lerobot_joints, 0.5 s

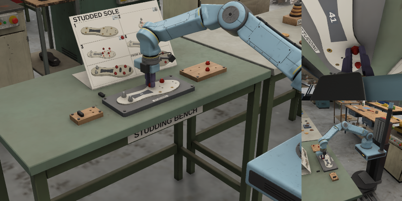R joints 2 62 35 59 -56 80 -88, 712 148 918, 0 -1 -100, 100 10 0, 15. Torso joints 528. Base. Camera -480 1065 1608, 71 -54 -45, -62 -79 -3
{"j1.pos": 1.9, "j2.pos": 61.8, "j3.pos": 35.1, "j4.pos": 59.4, "j5.pos": -56.3, "j6.pos": 80.3, "j7.pos": -87.9, "grip.pos": 22, "t1.pos": 528.1, "forward.pos": 0.0, "left.pos": 0.0, "turn_left.pos": 0.0}

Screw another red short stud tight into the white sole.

{"j1.pos": -2.4, "j2.pos": 60.7, "j3.pos": 26.0, "j4.pos": 57.7, "j5.pos": -46.8, "j6.pos": 78.3, "j7.pos": -32.2, "grip.pos": 0, "t1.pos": 528.2, "forward.pos": 0.0, "left.pos": 0.1, "turn_left.pos": 0.0}
